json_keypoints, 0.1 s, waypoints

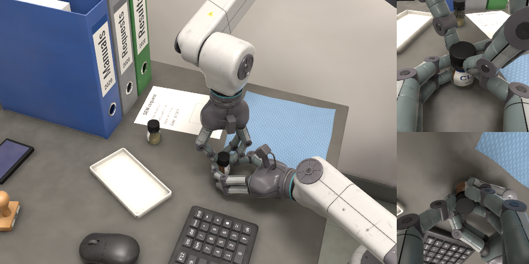R 611 -313 59, -1 1 -100, -98 19 1, 14, tips 0 -16 144, 12 11 145, -12 19 146. L 608 -308 23, 45 -83 -35, -88 -48 0, 22, tips 0 20 145, 12 -18 146, -12 -21 146. Camera 936 246 740, -31 -65 -69, -91 42 2
{"right": {"points": [611.9, -313.3, 179.0, 627.7, -315.9, 58.9, 594.6, -309.6, 59.1], "thumb": [0.0, -16.1, 144.2], "index": [11.5, 10.7, 145.4], "middle": [-11.5, 18.6, 146.4]}, "left": {"points": [554.4, -208.7, 65.0, 589.3, -317.8, 23.5, 626.6, -297.6, 23.4], "thumb": [0.0, 20.2, 145.1], "index": [11.5, -17.8, 145.7], "middle": [-11.5, -20.8, 146.3]}}

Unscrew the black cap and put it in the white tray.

{"right": {"points": [614.8, -311.5, 180.2, 623.6, -306.2, 60.2, 605.8, -315.4, 60.2], "thumb": [0.0, 9.8, 130.5], "index": [11.5, -6.8, 137.8], "middle": [-11.5, -5.7, 136.0]}, "left": {"points": [552.7, -208.6, 64.6, 594.7, -314.2, 23.4, 619.8, -300.2, 23.4], "thumb": [0.0, -8.8, 130.2], "index": [11.5, 3.2, 136.6], "middle": [-11.5, 3.7, 136.8]}}
